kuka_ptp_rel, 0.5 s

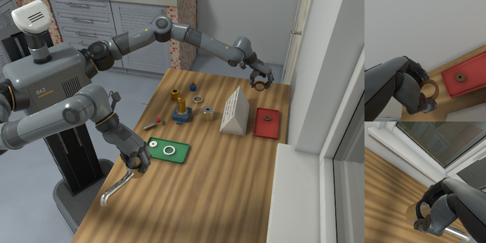R joints 96 38 -52 60 -110 83 -161, 675 -6 361, 4 -9 -100, 94 34 1, 42, tips 18 15 124, 26 74 125, 6 74 125, -14 43 57. L joints 74 96 -99 61 98 -39 32, 526 775 142, 1 -1 -100, -70 -72 0, 45, tips 17 -14 124, 26 -76 125, 6 -75 125, -14 -43 56. Torso joints 591. Base. Camera 1218 -255 1077, -56 45 -70, 65 76 -4

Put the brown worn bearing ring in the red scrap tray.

R: PTP_REL {A1 0.17, A2 -0.26, A3 -0.08, A4 -0.15, A5 -0.07, A6 0.02, A7 0.14}
R: GRIP(27.6)
R: SET_thumb({thumb_x -1.7, thumb_y 0.0, thumb_z -0.1})
R: SET_index({index_x -0.1, index_y 1.2, index_z 0.2})
L: PTP_REL {A1 -0.26, A2 0.03, A3 0.11, A4 -0.34, A5 0.52, A6 0.11, A7 -0.60}
L: GRIP(30.4)
SET_base({forward 3.4, left -0.2, turn_left -7.42})
